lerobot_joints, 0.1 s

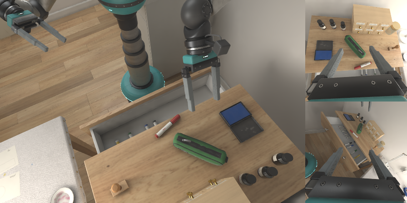R joints 32 43 -8 119 -79 83 -58, 379 -82 440, 18 86 -47, 91 4 42, 80. L joints -21 97 26 111 -117 71 81, 441 460 412, 55 34 -76, 71 -67 21, 80. Torso joints 280. Camera 688 426 858, -41 -21 -89, -32 94 -8
{"right_j1.pos": 32.3, "right_j2.pos": 42.7, "right_j3.pos": -7.6, "right_j4.pos": 118.8, "right_j5.pos": -79.4, "right_j6.pos": 82.6, "right_j7.pos": -57.9, "right_grip.pos": 100, "left_j1.pos": -21.2, "left_j2.pos": 96.7, "left_j3.pos": 26.3, "left_j4.pos": 111.5, "left_j5.pos": -116.9, "left_j6.pos": 71.0, "left_j7.pos": 80.5, "left_grip.pos": 100, "t1.pos": 279.5}

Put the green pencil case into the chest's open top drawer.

{"right_j1.pos": 32.5, "right_j2.pos": 42.7, "right_j3.pos": -7.6, "right_j4.pos": 118.8, "right_j5.pos": -79.3, "right_j6.pos": 82.7, "right_j7.pos": -57.8, "right_grip.pos": 100, "left_j1.pos": -32.7, "left_j2.pos": 107.6, "left_j3.pos": 26.2, "left_j4.pos": 105.4, "left_j5.pos": -112.7, "left_j6.pos": 64.6, "left_j7.pos": 93.6, "left_grip.pos": 100, "t1.pos": 278.9}
